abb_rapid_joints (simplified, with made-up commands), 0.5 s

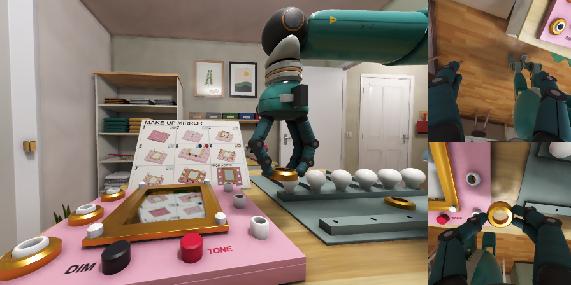R joints 99 85 -59 129 -76 93 -16, 385 -233 123, 0 -1 -100, -8 -100 1, 41, tips 0 -29 145, 12 28 146, -12 29 146. L joints 28 120 22 127 -52 91 -40, 320 301 218, 0 0 -100, 0 -100 0, 126, tips 0 75 145, 12 -74 147, -12 -74 147. Torso joints 415. Base. Head -20 2. Camera 185 -31 175, 94 -34 -3, -34 -94 0
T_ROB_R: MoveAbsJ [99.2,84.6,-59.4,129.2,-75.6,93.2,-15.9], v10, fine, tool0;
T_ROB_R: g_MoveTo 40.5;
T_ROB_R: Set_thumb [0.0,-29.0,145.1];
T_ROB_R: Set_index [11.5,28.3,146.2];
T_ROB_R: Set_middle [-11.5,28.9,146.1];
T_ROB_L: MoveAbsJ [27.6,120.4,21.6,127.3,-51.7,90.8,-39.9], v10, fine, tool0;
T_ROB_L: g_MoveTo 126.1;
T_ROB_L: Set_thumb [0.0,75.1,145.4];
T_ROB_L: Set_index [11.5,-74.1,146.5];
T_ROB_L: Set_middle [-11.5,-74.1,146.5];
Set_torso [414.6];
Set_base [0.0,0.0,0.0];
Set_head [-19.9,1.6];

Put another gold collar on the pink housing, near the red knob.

T_ROB_R: MoveAbsJ [98.2,72.1,-62.7,134.4,-82.7,91.0,-0.6], v200, fine, tool0;
T_ROB_R: g_MoveTo 25.9;
T_ROB_R: Set_thumb [0.0,-19.3,142.4];
T_ROB_R: Set_index [11.5,21.7,144.6];
T_ROB_R: Set_middle [-11.5,20.8,144.4];
T_ROB_L: MoveAbsJ [27.7,120.4,21.6,127.3,-51.7,90.8,-39.9], v10, fine, tool0;
Set_base [-0.1,-0.1,0.0];
